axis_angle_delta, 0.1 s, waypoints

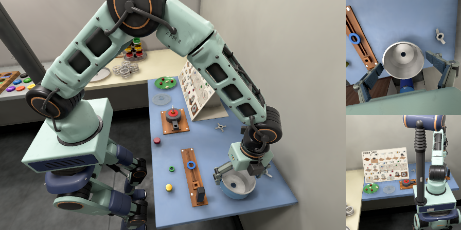R 549 -193 864, 0 0 -100, 100 1 0, 133. Base. Camera 320 -415 1435, 6 71 -70, 99 -14 -5

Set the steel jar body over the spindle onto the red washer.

position: 0.0 0.0 -0.3; rotation: -0.77 0.31 0.56 0.3; gripper: 13.2
base: 0.1 -0.1 0.0
